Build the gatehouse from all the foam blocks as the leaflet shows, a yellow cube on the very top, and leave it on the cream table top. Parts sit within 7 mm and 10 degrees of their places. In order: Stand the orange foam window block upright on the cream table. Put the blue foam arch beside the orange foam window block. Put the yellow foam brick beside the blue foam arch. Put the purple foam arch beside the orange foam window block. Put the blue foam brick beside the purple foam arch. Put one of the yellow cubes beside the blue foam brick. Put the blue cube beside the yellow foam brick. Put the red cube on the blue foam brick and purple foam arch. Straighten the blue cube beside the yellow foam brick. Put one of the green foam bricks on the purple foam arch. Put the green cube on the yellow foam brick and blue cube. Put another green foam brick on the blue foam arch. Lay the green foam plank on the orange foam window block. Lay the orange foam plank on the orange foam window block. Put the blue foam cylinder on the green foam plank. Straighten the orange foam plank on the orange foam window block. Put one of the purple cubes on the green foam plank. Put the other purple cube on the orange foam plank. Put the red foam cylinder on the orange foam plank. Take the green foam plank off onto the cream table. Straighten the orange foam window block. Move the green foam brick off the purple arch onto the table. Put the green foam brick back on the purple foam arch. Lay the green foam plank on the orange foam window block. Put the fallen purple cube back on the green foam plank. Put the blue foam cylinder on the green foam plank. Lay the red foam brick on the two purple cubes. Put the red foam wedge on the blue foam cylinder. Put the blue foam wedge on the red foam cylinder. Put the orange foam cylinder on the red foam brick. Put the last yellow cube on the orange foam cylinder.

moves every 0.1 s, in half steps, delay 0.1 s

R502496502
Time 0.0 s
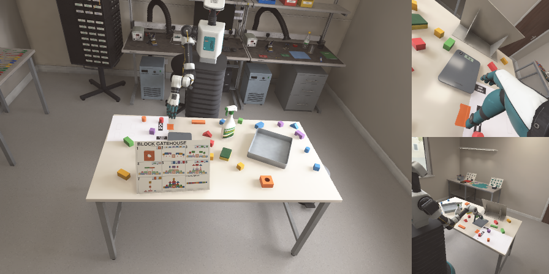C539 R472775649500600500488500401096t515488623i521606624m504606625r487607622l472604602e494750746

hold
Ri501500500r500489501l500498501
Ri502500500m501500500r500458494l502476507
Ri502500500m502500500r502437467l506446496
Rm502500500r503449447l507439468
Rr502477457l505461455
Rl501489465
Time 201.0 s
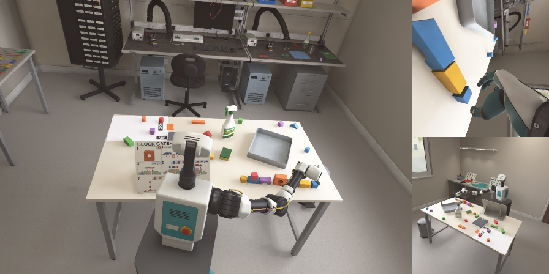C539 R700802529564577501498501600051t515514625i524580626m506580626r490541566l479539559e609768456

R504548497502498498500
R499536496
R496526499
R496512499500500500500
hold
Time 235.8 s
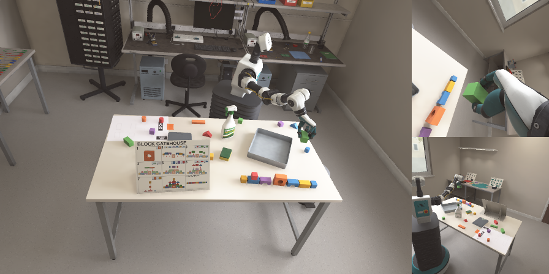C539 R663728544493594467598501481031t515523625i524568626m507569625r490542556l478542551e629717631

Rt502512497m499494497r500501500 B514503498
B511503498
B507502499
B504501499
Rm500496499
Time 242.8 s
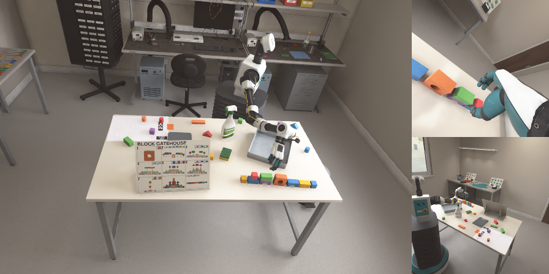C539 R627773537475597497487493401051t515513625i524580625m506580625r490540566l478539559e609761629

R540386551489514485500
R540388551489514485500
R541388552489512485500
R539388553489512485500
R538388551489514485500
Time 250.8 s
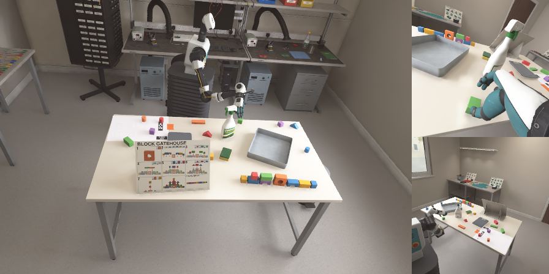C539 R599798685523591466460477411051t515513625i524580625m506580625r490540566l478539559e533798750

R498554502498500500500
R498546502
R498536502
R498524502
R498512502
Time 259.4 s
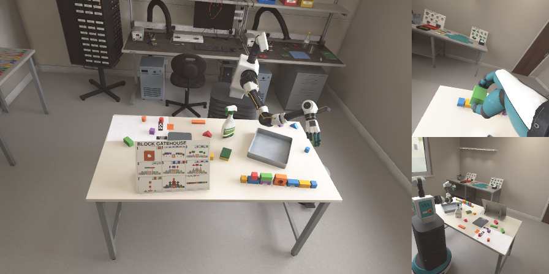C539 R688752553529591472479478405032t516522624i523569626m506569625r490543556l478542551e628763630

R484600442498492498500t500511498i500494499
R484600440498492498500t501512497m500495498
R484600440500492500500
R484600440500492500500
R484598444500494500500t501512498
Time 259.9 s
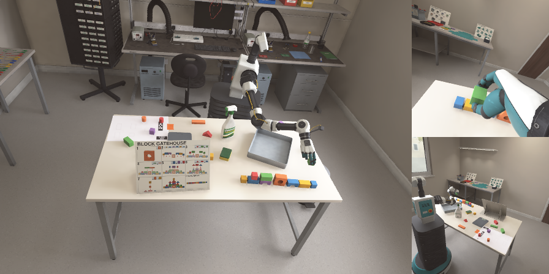C539 R685777538531591474485478404032t516522624i524569626m507569625r490543556l478542551e618766628

R487590447498494500500
R488572459498494500500
R492554469
R494528487
R497508496
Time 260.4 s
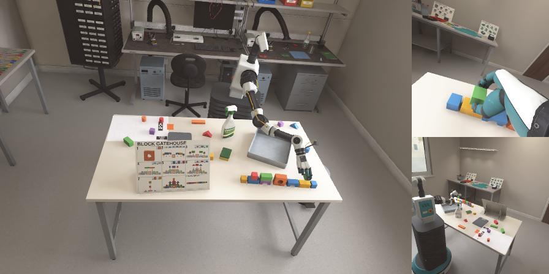C539 R683794528532591475489478403032t516522624i524569626m507569625r490543556l478542551e623767630

Rt501509499i499496499m499497500
hold
hold
Ri500495499m500496499
hold
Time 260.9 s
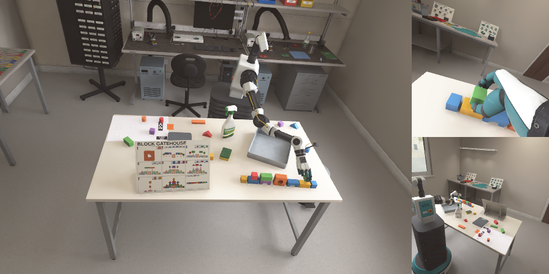C539 R683794528532591475489477403032t516522625i524569626m506570626r490543556l478542551e623768630

hold
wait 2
R497494504
hold
R495494505
hold
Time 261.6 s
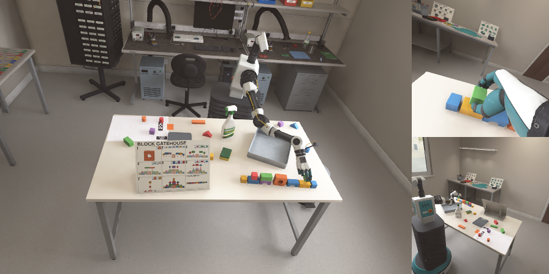C539 R682794528532591475489477403032t516522625i524569626m506570626r490543556l478542551e622768630

hold
hold
R499506506500498500500t502509498i499495499
R499518508
R499524508500498500500
R497518506
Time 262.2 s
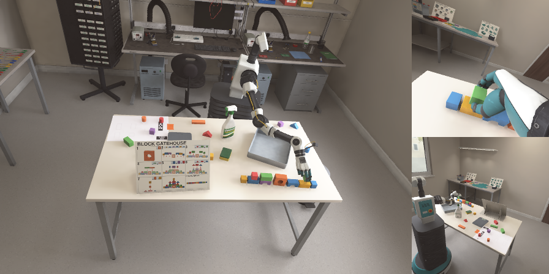C539 R683796529532591475490477403032t517522625i524569626m506569626r490543556l478542551e622769631

R497512506
R497508504
R499502504
hold
hold
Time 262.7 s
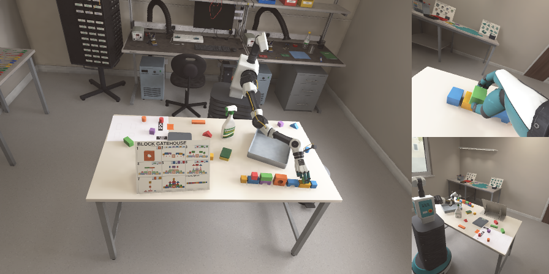C539 R683800529532591475490477403032t517522625i524569626m506569626r490543556l478542551e622770631

hold
Rt500504499i500497499m500498499
Rt500499500i500499500m500499500
Rt500498500i500502500m500502500
Rt500497500i500505500m500505500
Rt500491500i500512500m500512500r500499502l500499501
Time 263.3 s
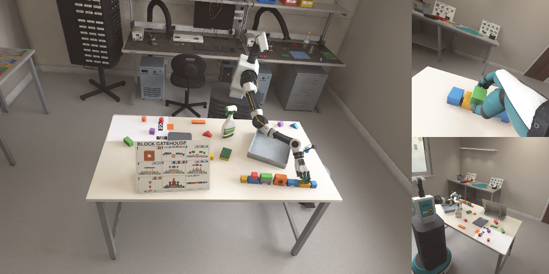C539 R683800529532591475490477403039t517519625i524572626m506572626r490543556l478542551e622770631

Rt499493500i500509500m500509500r500499504l501497503
Rt499496500r500499503l501498505
Rr500499506l500499503
R497486504r500499505l500500502
R497470504r500499505l500500502
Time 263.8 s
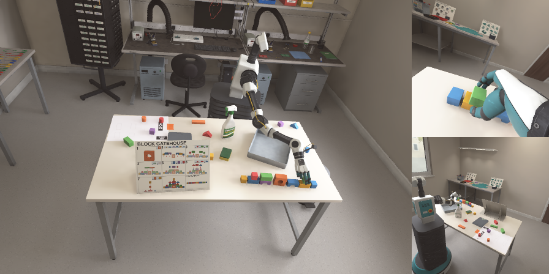C539 R683799529532591475490477403052t516513625i524580626m506580626r490540564l478539556e622770631

R496446503r500500502
R499422504t499500500r500500502l500500502
R499400504r500500501
R499382504l501500502
R499374504
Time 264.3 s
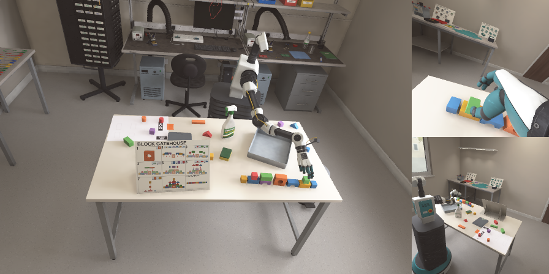C539 R683778529532591475490477403052t515513625i524580626m506580626r490540566l479539559e621764628

R497368504
R497370504l500500501
R498368502
R499370504
R499370504
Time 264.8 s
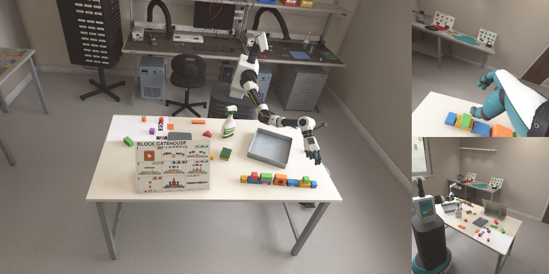C539 R683748529532591476490478403052t515513625i524580626m506580626r490540566l479539560e632750627

R497368504
R497370504
R499378504
R499396506
R499426506
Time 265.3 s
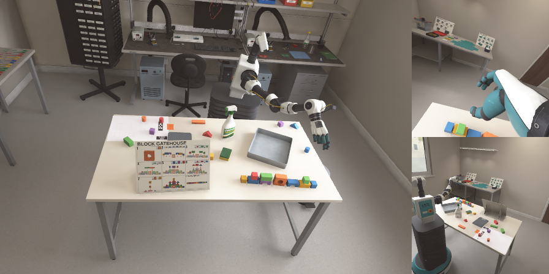C539 R683721529532592476490478403052t515513625i524580626m506580626r490540566l479539560e645724631

R497460504498500500500
hold
R496496503
hold
hold
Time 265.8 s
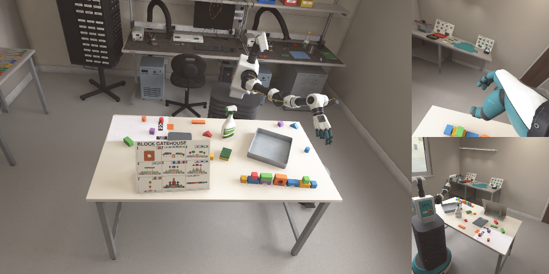C539 R683718529532591475490477403052t515513625i524580626m506580626r490540566l479539560e645718632

hold
hold
R495498507
R495500509
hold
hold
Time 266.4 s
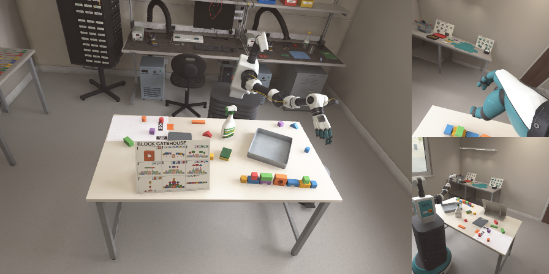C539 R683719530532591475490477403052t515513625i524580626m506580626r490540566l479539560e645720632

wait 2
B498499495
B494499487
B489498477
B483497468
B479495459
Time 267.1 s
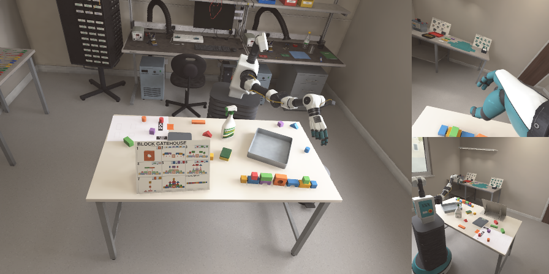C539 R666718525530591473484477404052t515513625i524580626m506580626r490540566l479539560e634720629

B475495450
B472495442
B467495435
B464494429
B462494424
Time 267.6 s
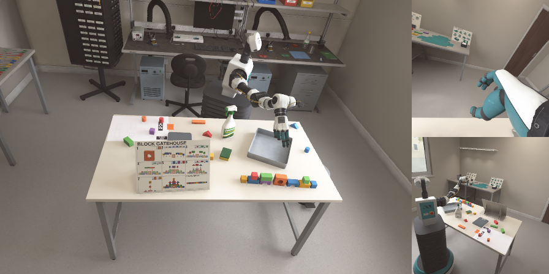C539 R601719517524591468464477409052t515513625i524580626m506580626r490540566l479539560e592720626

B460494420
B458493416
B458493416
B458494415
B458494416
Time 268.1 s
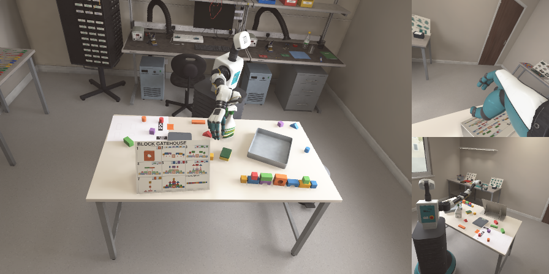C539 R510719530514591462439477424052t515513625i524580626m506580626r490540566l479539560e535720636

B459494417
B460493419
B462494424
B464494429
B468495436
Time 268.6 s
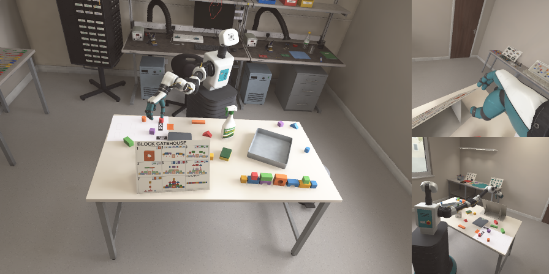C539 R438719562503591460421477442052t515513625i524580626m506580626r490540566l479539560e485720661

B472495443
B475495449
B479496458
B484497467
B488498476
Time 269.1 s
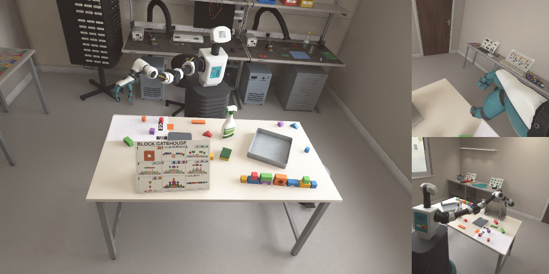C539 R393719596496591460412477458052t515513625i524580626m506580626r490540566l479539560e460720683

B493498486
hold
hold
hold
hold
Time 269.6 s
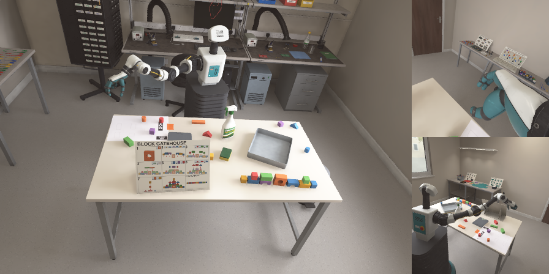C539 R386719603494591460411477461052t515513625i524580626m506580626r490540566l479539560e456720686

hold
hold
hold
hold
R507524503503496503500
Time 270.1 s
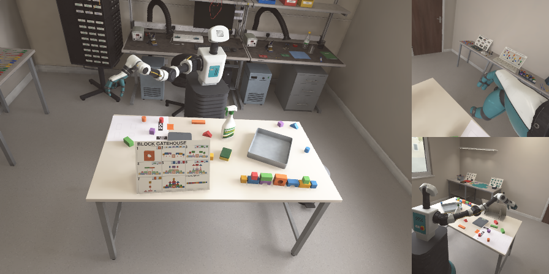C539 R385719604494591460411477461052t515513625i524580626m506580626r490540566l479539560e456720686

R512552503505494504500
R515586500509490506500
R518600498510490506500
R519610497512488509500
R520612497512486509500
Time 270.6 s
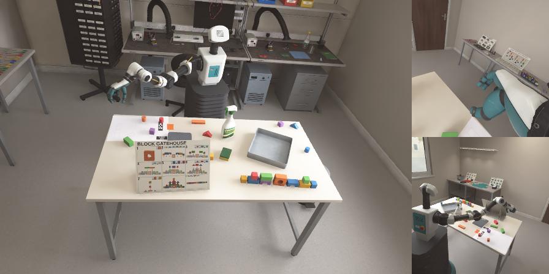C539 R389738602492594466415476453052t515513625i524580626m506580626r490540566l479539560e451741689

R520612497512486509500
R520612497512488509500
R520612497512488509500
R520612497512486509500
R520614497512486509500
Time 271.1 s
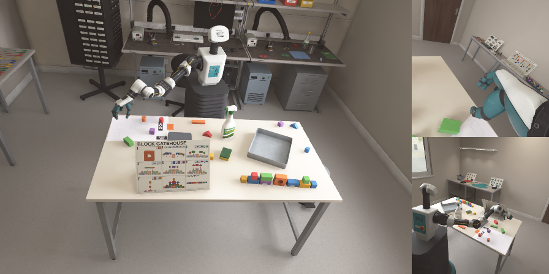C539 R392763601488596473422475443052t515513625i524580626m506580626r490540566l479539560e447758697

R519612497512488509500
R519608497512488509500
R519600497510488506500
R516580498509490506500
R513558501505494504500
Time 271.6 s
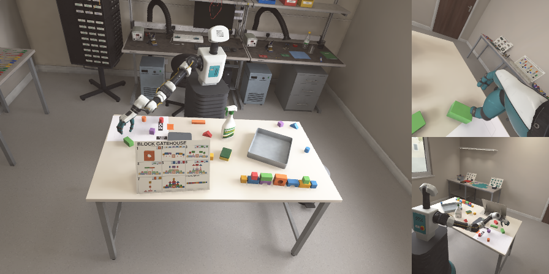C539 R396790600484597481430476433052t515513625i524580626m506580626r490540566l479539560e450768700

R507530503503496503500
hold
hold
hold
hold
hold
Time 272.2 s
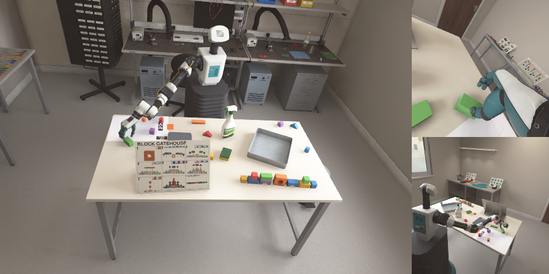C539 R397796600483597483432476431052t515513625i524580626m506580626r490540566l479539560e451769700

R501496503
R499494502
hold
hold
R501494503
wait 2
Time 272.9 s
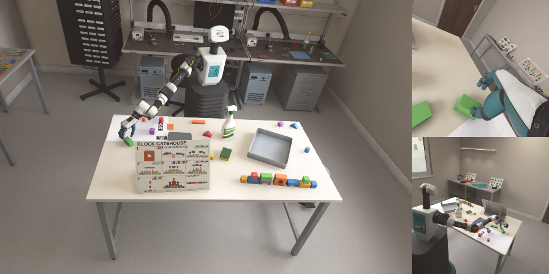C539 R397796599483597483432476431052t515513625i524580626m506580626r490540566l479539560e452768699

R504518512
R503540520
R503554520
R501546513
R503538508
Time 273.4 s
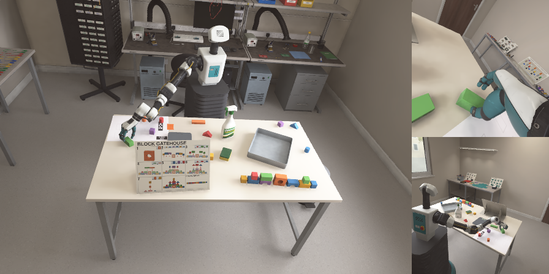C539 R397804602483597483432476431052t515513625i524580626m506580626r490540566l479539560e451773703

R502528505
hold
hold
hold
R501502503t500505500i500495500m500494500
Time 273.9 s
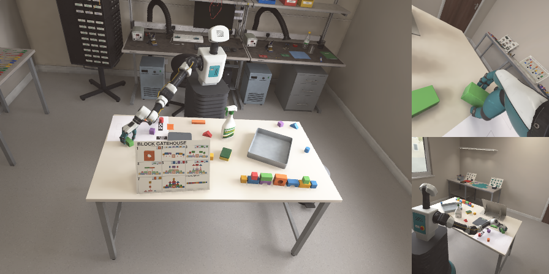C539 R397808602483597483432476431052t515514625i524580626m506580626r490540566l479539560e451773703

hold
Ri500495500m500494500
R500500504499502502500t500505500i500494500m500494500
Rt500504500i500494500m500494500
Rt500504500i500494500m500494500
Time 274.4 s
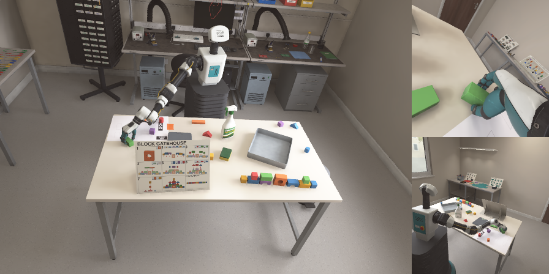C539 R397809602483597483431476431035t515520625i524570626m506570626r490540566l479539560e452774703

Rt500505500i500494500m500494500
Rt500500499i500494500m500499500
Rt500504499i500498499m500498499
R503500503t500508499i499497499m500496498r500500498l500500498
Rt501513498i499495498m500494498r500500497l501500497
Rt501513498m500494498
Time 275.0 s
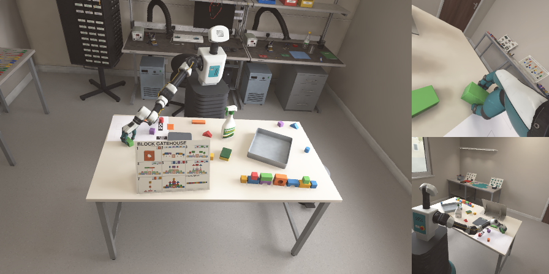C539 R397809602483597483431475432032t515521624i524568625m506568626r490540564l479539557e452774703

R501496503t501513498i499494499m500493498r500500497l501501497
R501482503r500500497
R501462503l500500498
R500436506r500500497l500500498
R496414509500504500500
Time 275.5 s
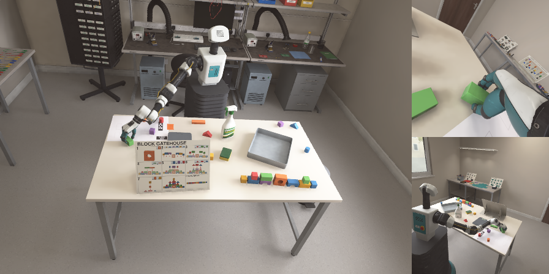C539 R397802602482597483431475432032t515521625i523568626m506567626r490540560l479540554e450773703

R487396516500508500500r500501497l500501498
R481384520500512500500
R474380526500512500500
R472378528500512500500r500501498l500501498
R472378528500512500500
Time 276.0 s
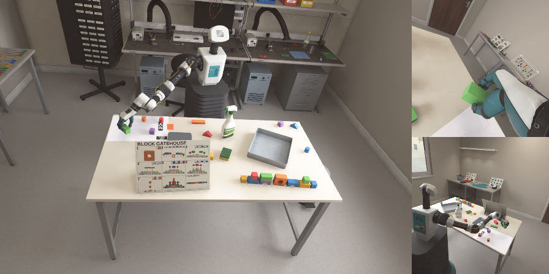C539 R391775607481597484425475438032t515521625i523568626m506567626r490541557l478541551e445764702

R472378528500512500500
R472380528500512500500r499501499
R471380529500514500500
R472380528500514500500
R474380528500514500500
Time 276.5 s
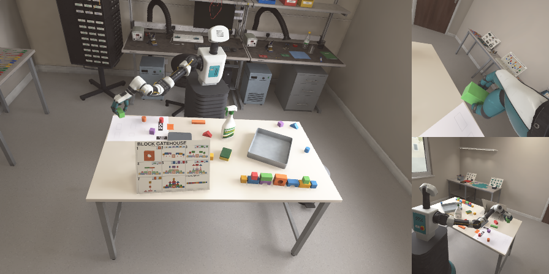C539 R384748613480597486419476447032t515521625i523568626m506567626r490542556l478542551e447750694

R474380528500512500500
R474382528499512502500
R477396525501510503500
R481414520501508503500
R490448513
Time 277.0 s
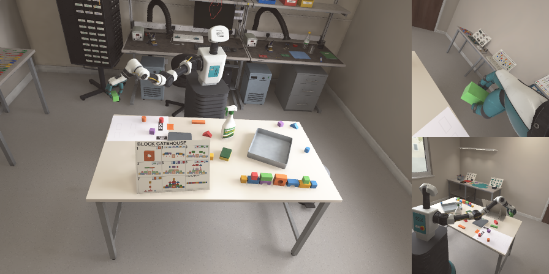C539 R378724618479597489415476453032t515521625i523568626m506567626r490542556l478542551e453726687

hold
R502496505499502502500
hold
R502496505
hold
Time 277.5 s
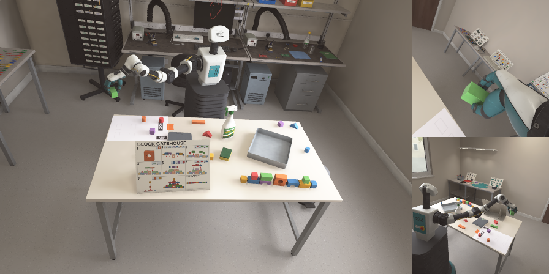C539 R378723618478597489415475454032t515521625i523568626m506567626r490542556l478542551e454723687

hold
B501500502
B504501508
B508502517
B512503527
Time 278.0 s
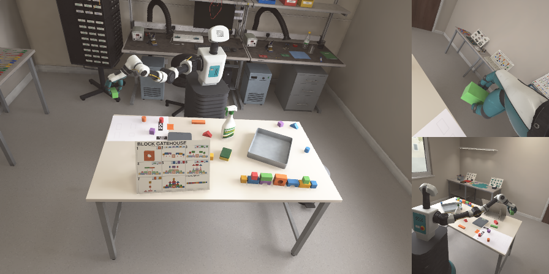C539 R382723613478597488416475452032t515521625i523568626m506567626r490542556l478542551e457723684

R506496501500500500500 B517504536
B521506544
B524507552
B527508560
B531509566
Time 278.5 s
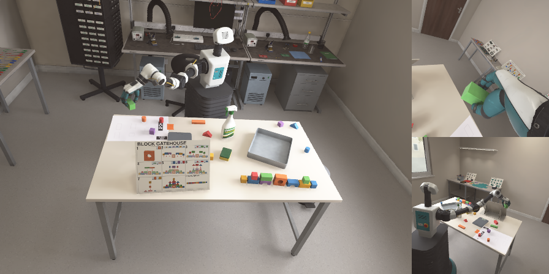C539 R419723580481597485425475439032t515521625i523568626m506567626r490542556l478542551e481723663

B534510572
B535511577
B537512582
B538512583
B539512585
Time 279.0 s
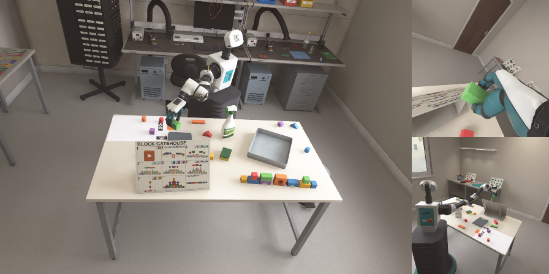C539 R501723538486597480447475419032t515521625i523568626m506567626r490542556l478542551e529723637

R501498507 B539512585
B538512584
B538512583
B537512581
B536511578
